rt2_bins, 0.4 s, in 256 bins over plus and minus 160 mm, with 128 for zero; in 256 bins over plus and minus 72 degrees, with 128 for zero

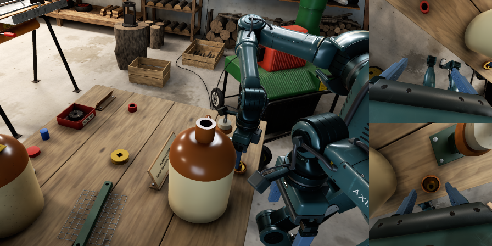R 344 -140 55, 1 0 -100, -50 -86 0, 72. L 358 201 200, 0 0 -100, 0 -100 0, 110. Base. Camera 589 525 665, -8 -81 -58, -100 6 4

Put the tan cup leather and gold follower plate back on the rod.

0 128 127 112 128 128 128 95 128 128 128 128 128 128 0 128 128 128
